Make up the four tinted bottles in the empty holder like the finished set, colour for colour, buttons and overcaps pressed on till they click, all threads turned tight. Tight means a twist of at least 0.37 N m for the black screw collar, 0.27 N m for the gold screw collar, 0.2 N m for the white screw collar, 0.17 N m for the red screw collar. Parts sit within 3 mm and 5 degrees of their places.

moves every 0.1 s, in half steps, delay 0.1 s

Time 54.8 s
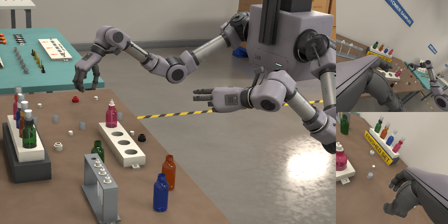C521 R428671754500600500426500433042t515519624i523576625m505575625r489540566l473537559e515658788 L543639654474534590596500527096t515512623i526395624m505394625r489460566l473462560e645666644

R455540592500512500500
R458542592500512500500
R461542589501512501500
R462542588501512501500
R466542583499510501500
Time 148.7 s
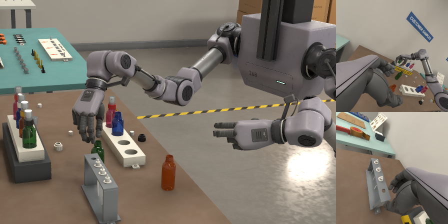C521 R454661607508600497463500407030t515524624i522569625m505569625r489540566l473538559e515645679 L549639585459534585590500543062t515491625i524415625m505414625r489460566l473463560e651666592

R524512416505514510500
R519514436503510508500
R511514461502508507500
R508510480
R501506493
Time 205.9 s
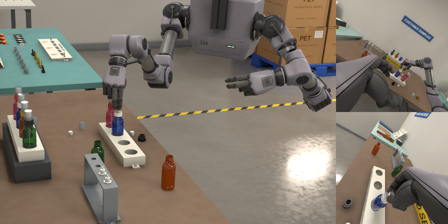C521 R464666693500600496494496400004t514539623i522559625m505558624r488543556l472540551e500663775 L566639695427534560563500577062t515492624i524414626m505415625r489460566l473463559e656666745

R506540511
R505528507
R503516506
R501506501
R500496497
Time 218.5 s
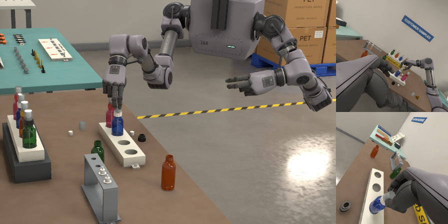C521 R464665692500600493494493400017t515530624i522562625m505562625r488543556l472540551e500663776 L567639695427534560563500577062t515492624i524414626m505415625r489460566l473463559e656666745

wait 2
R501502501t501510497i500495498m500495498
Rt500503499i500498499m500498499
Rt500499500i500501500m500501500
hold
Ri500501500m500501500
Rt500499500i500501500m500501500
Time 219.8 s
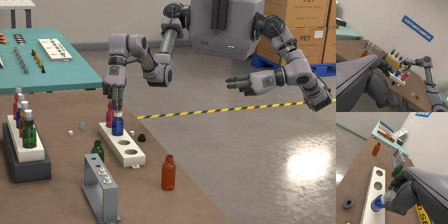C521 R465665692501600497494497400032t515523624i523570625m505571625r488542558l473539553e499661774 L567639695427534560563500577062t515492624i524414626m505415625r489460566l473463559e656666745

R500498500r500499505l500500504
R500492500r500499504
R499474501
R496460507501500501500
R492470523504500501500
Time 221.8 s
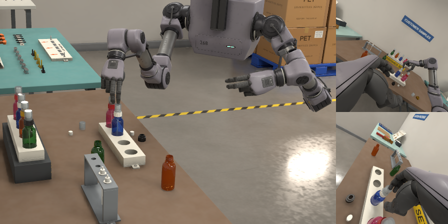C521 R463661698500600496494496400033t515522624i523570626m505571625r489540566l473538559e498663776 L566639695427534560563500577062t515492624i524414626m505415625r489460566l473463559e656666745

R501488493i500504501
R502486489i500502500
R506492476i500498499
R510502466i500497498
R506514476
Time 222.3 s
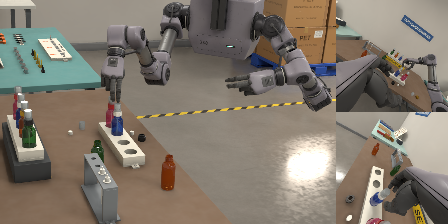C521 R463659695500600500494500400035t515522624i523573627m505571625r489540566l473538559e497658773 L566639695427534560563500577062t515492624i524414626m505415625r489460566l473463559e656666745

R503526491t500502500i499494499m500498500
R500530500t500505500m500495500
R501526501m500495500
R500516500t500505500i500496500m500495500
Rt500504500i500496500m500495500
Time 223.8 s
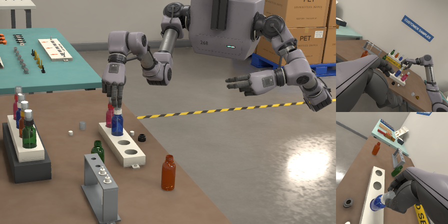C521 R464663692500600500494500400018t515530624i522563626m505563625r489540561l473538556e499658773 L567639695427534560563500577062t515492624i524414626m505415625r489460566l473463559e656666745

Rt501510497l500501498
Rr500501497l500501498
Rt501511497l500501498
Ri500494499m500495498l500501498
Rr500501499
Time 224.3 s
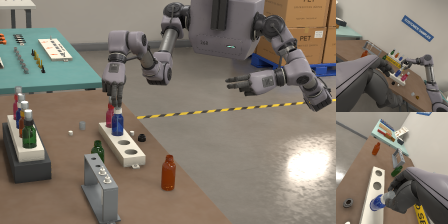C521 R464662692500600500494500400017t515530624i522563625m505563625r488541557l473539553e499658773 L567639695427534560563500577062t515492624i524414626m505415625r489460566l473463559e656666745

Rl500501499
Rt501511497m500494498r500501499
R500506500t501512497r500501499
R500514500
R500514500
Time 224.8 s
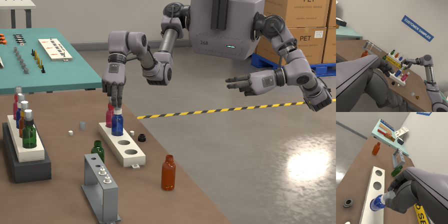C521 R464663692500600500494500400017t515530624i522563625m505562625r488543556l472540551e499658773 L567639695427534560563500577062t515492624i524414626m505415625r489460566l473463559e656666745

R500508500t501509497i500495498m500495498
R500504500t500503499i500498499m500498499
Rt500499500i500501500m500501500
hold
Ri500501500m500501500
Rt500499500i500501500m500501500
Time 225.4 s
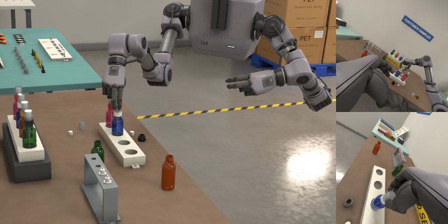C521 R464665692500600500494500400021t515529624i522564625m505564625r488543555l472540551e499660773 L567639695427534560563500577062t515492624i524414626m505415625r489460566l473463559e656666745

Rt500497500i500503500m500503500
Rt500493500i501507500m500508500r500499503l500499502
Rm500506500r500498506l500499504
Rt500497500r500498508l500499504
Ri500501500r500498506l500499505
Rr500499504l500499504
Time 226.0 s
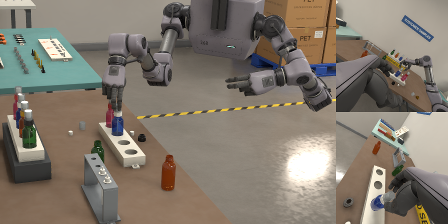C521 R464665692500600500494500400034t515522624i523571625m505571626r489541562l473539555e499660773 L567639695427534560563500577062t515492624i524414626m505415625r489460566l473463559e656666745

Rr500500502l500499504
hold
Rr500500501
R500490500
R500476500t500498500i500502500m500502500
R500458500t500495500i500505500m500506500
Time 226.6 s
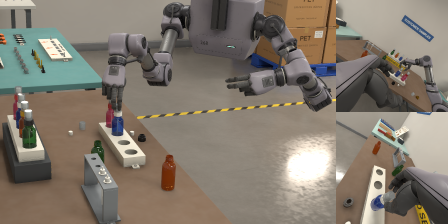C521 R464664692500600500494500400034t515522624i523571625m505571626r489540566l473538560e499659773 L567639695427534560563500577062t515492624i524414626m505415625r489460566l473463559e656666745

R500448500t500491500i501508500m500509500
R500456500t500490500i501509500m500510500
R500470500m500506500
R500486500
hold
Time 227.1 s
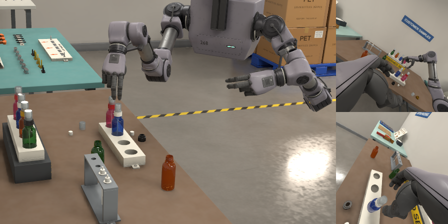C521 R464654692500600500494500400055t515512624i524581625m505582626r489540566l473538560e498654770 L567639695427534560563500577062t515492624i524414626m505415625r489460566l473463559e656666745

hold
hold
B500501500
B503505499
B508514497
B513524496
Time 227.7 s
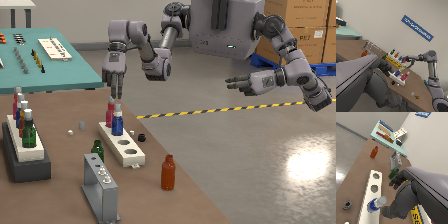C521 R465653691500600500494500400056t515511624i524582625m505582626r489540566l473538560e498653769 L567639695427534560564500577062t515492624i524414626m505415625r489460566l473463559e657666744

B518533495
B522541493
B526548491
B529553490
B530556491
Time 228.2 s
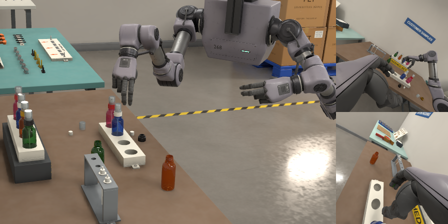C521 R476653675500600500492500400056t515511624i524582625m505582626r489540566l473538560e510653754 L578639675429534562566500575062t515492624i524414626m505415625r489460566l473463559e668666725

B532559490
R503500497 B531556490
B531555490
B529552491
B526547492
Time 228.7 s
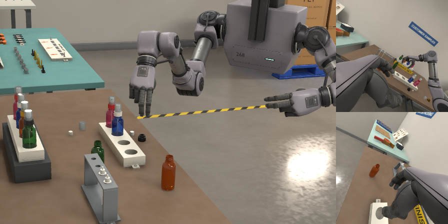C521 R492653650500600500488500401056t515511624i524582625m505582626r489540566l473538560e528653728 L594639647431534564568500573062t515492624i524414626m505415625r489460566l473463559e685666693

B521539493
B517531494
B511522496
B507513498
hold
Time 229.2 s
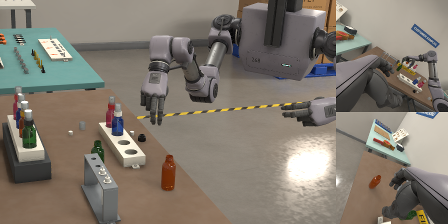C521 R501653635500600500486500401056t515511624i524582625m505582626r489540566l473538560e540653711 L603639630433534566570500571062t515492624i524414626m505415625r489460566l473463559e696666672

hold
hold
hold
hold
hold
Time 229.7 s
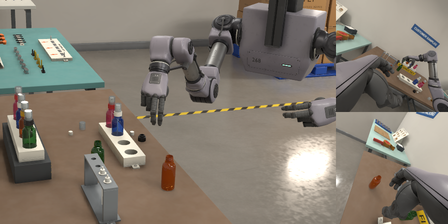C521 R501653635500600500486500401056t515511624i524582625m505582626r489540566l473538560e540653710 L603639630433534566570500571062t515492624i524414626m505415625r489460566l473463559e696666671

hold
R504510487500498500500
R510520471500494500500
R518534448500488500500
R523546431500486500500
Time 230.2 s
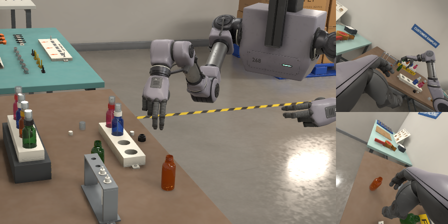C521 R502656631500600500489500401056t515511624i524582625m505582626r489540566l473538560e541652709 L603639630433534566570500571062t515492624i524414626m505415625r489460566l473463559e696666671

R524552427499486501500
R524550430499486501500
R519538444499488501500
R513524463499492501500
R506512481
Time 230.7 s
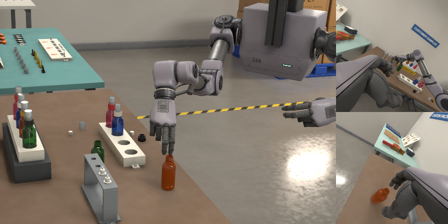C521 R508668613500600501502501400056t515511624i524582625m505582626r489540566l473538560e543644704 L603639630433534566570500571062t515492624i524414626m505415625r489460566l473463559e697666671

R501504493
hold
hold
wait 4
R503502497
R505506494
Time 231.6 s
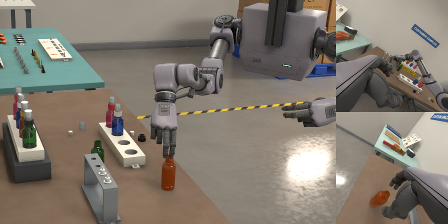C521 R508669612500600500502500400056t515511624i524582625m505582626r489540566l473538560e543642704 L603639630433534566570500571062t515492624i524414626m505415625r489460566l473463559e697666671

R508514491500498497500
R507524493
R503534497500500500500
R501542499
R501540499
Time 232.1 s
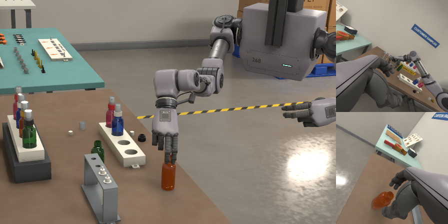C521 R510674610501600500503500400056t515511624i524582625m505582626r489540566l473538560e544642704 L603639630433534566570500571062t515492624i524414626m505415625r489460566l473463559e697666671

R500534500t500503500i500498500m500498500
R500520500t500506500i500495500m500495500
R500510500m500495500
Rt500505500i500495500m500495500
Rt500504500i500495500m500494500
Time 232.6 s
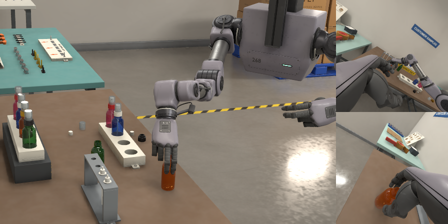C521 R510682610500600500503500400048t515515624i523578625m505578626r489540566l473538560e544644704 L603639630433534566570500571062t515492624i524414626m505415625r489460566l473463559e697666671

Rt500504500i500495500m500495500
Rt500504500i500495500m500494500
Rt500504500i500495500m500494500
Rt500499500i500495500m500499500
Rt501503500i500499500m500498499
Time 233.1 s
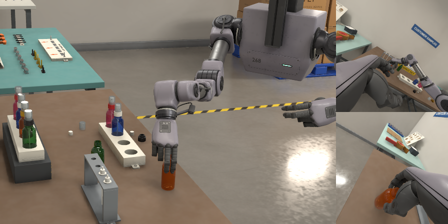C521 R510682610500600500503500400037t515519624i523572625m505571626r489540566l473538560e544645704 L603639630433534566570500571062t515492624i524414626m505415625r489460566l473463559e697666671

R500498500t501510498i500498499m500496498r500500498l500500498
R500492500t501515497i500496499m500495498r500500497
R500480500t501511498i500496499r500500497l500500497
R500458500i500494499m500494498r500500497
R500442500t501510499r500500497l500500498
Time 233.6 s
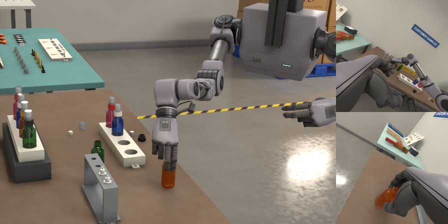C521 R510680610500600500503500400035t515521624i523571625m505571625r489540563l473538557e544644704 L603639630433534566570500571062t515492624i524414626m505415625r489460566l473463559e697666671

R499450499r500500497l500500498
R500470500t501511498r500500497l500500498
R500484500t501512498r500501497l500500498
Rl500501498
Ri500494499m500494499r500501498l500501498
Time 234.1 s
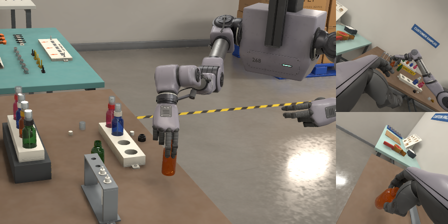C521 R510669610500600500503500400035t515521624i523571625m505570625r489540558l473538554e544640703 L603639630433534566570500571062t515492624i524414626m505415625r489460566l473463559e697666671

Rr500501499l500501498
Rt500513497m500493498r500501499
Ri500493499r500501499l500501499
R499502501r500501499l500501499
hold
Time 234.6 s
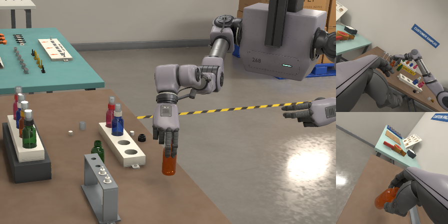C521 R510669610500600500503500400034t514521624i523571625m505570625r488542556l472539552e544640703 L603639630433534566570500571062t515492624i524414626m505415625r489460566l473463559e697666671

Rt502514497
hold
hold
R492498514499502501500
R483496533497502500500
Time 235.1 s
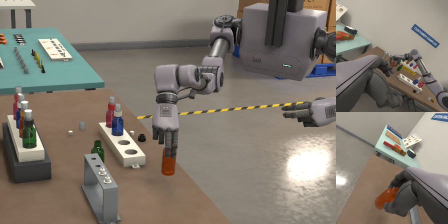C521 R510670610500600500503500400034t514521624i523570626m505570625r488543556l472540551e543640703 L603639630433534566570500571062t515492624i524414626m505415625r489460566l473463559e697666671

R468496558496504499500
R458494578493506502500
R451496591493506502500
R448496597493508502500
R446494597493508502500
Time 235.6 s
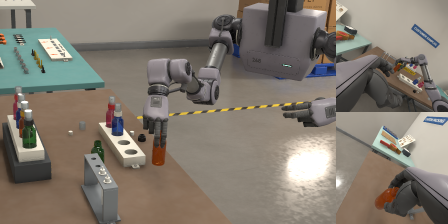C521 R501668627499600494498494400034t514521624i523571626m505570625r488543556l472540551e541657712 L603639630433534566570500571062t515492624i524414626m505415625r489460566l473463559e697666671

R446496597493508502500
R446496597493506502500
R446498600493506502500
R447502595493508502500
R448506594493508502500
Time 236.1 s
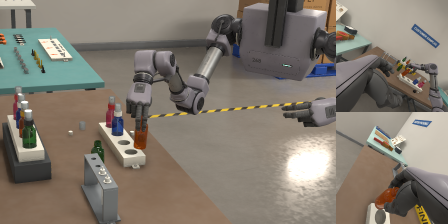C521 R486667653496599487491486401034t514521624i523571626m505570625r488543556l472540551e528672732 L603639630433534566570500571062t515492624i524414626m505415625r489460566l473463559e697666671

R454510585493506502500
R460512572494506500500
R472512551496504499500
R483510530497502500500
R492506514
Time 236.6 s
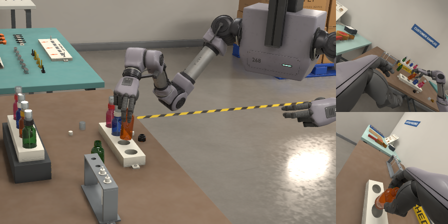C521 R474669674494598481486480403034t514521624i523571626m505570625r488543556l472540551e513677759 L603639630433534566570500571062t515492624i524414626m505415625r489460566l473463559e697666671

hold
hold
R497500500
hold
R500500500
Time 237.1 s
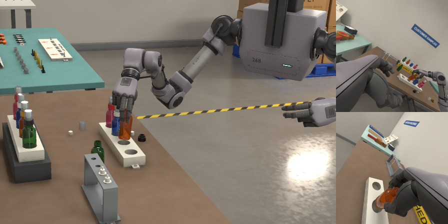C521 R473670676494598481486480403034t514521624i523571626m505570625r488543556l472540551e511677763 L603639630433534566570500571062t515492624i524414626m505415625r489460566l473463559e697666671

hold
hold
R500510500
R499518501
R499520501499500499500
